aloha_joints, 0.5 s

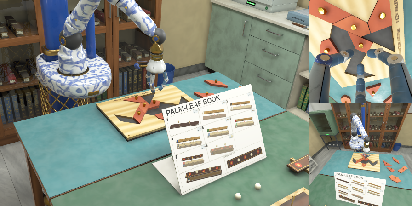R joints -23 29 17 104 -12 48 -84, 431 265 110, 1 0 -100, -63 77 -1, 32, tips 0 -24 146, 21 12 146, -21 12 147. Torso joints 535. Base. Camera 1629 -527 849, -72 48 -50, 53 85 4
[-0.398, 0.510, 0.289, 1.820, -0.203, 0.834, -1.469, 0.23, 0.000, -0.024, 0.146, 0.021, 0.012, 0.146, -0.021, 0.012, 0.147, 0.535, 0.000, 0.000, 0.000]

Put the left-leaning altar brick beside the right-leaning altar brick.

[-0.397, 0.511, 0.289, 1.820, -0.203, 0.834, -1.470, 0.23, 0.000, -0.024, 0.146, 0.021, 0.012, 0.146, -0.021, 0.012, 0.146, 0.535, 0.000, 0.014, 0.000]
